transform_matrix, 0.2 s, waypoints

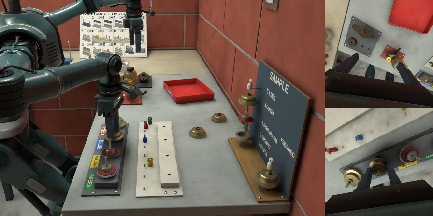R 287 -354 58, 0 1 -100, -43 -90 -1, 41. L 466 120 205, 0 0 -100, 0 -100 0, 110. Base. Camera 186 -1189 504, 27 87 -41, 96 -29 0
right matrix: 0.903 -0.430 0.003 0.287 -0.430 -0.903 0.005 -0.354 0.001 -0.006 -1.000 0.058; gripper: 0.041
left matrix: 1.000 0.001 0.000 0.466 0.001 -1.000 0.000 0.120 0.000 0.000 -1.000 0.205; gripper: 0.110
base: 0.000 0.000 0.000

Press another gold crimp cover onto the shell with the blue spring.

right matrix: 0.903 -0.430 0.004 0.288 -0.430 -0.903 0.005 -0.354 0.002 -0.006 -1.000 0.054; gripper: 0.032
left matrix: 1.000 0.001 0.000 0.465 0.001 -1.000 0.000 0.120 0.000 0.000 -1.000 0.205
